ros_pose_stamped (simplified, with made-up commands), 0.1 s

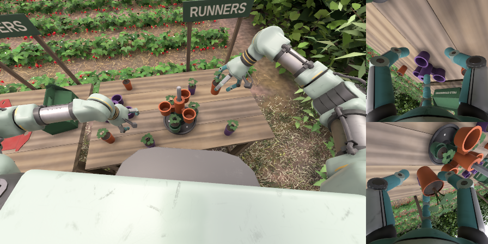R 581 -138 240, 3 44 -90, 9 89 44, 62, tips 0 -49 147, 32 15 148, -30 15 148. L 426 308 130, 39 2 -92, -92 -5 -39, 81, tips 0 49 147, 42 -24 147, -42 -24 147. Base. Camera 93 5 714, 49 4 -87, 7 -100 0
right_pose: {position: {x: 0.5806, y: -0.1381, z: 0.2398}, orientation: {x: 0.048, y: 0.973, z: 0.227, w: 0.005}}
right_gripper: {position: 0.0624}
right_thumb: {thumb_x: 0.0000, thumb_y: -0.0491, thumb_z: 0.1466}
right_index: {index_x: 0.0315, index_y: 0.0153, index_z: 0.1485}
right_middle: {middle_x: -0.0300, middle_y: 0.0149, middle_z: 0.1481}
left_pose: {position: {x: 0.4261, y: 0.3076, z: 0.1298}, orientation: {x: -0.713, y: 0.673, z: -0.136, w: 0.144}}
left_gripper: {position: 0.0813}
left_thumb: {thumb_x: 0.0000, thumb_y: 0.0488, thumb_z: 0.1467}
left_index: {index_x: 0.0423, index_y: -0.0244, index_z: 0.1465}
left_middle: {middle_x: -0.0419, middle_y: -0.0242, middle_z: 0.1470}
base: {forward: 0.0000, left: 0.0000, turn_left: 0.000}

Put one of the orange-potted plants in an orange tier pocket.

right_pose: {position: {x: 0.5837, y: -0.0753, z: 0.2535}, orientation: {x: -0.045, y: 0.973, z: 0.227, w: -0.012}}
right_gripper: {position: 0.0480}
right_thumb: {thumb_x: 0.0000, thumb_y: -0.0492, thumb_z: 0.1466}
right_index: {index_x: 0.0233, index_y: 0.0134, index_z: 0.1467}
right_middle: {middle_x: -0.0213, middle_y: 0.0136, middle_z: 0.1463}
left_pose: {position: {x: 0.4260, y: 0.3075, z: 0.1298}, orientation: {x: -0.713, y: 0.673, z: -0.137, w: 0.144}}
left_gripper: {position: 0.0814}
left_thumb: {thumb_x: 0.0000, thumb_y: 0.0489, thumb_z: 0.1467}
left_index: {index_x: 0.0421, index_y: -0.0244, index_z: 0.1467}
left_middle: {middle_x: -0.0421, middle_y: -0.0245, middle_z: 0.1470}
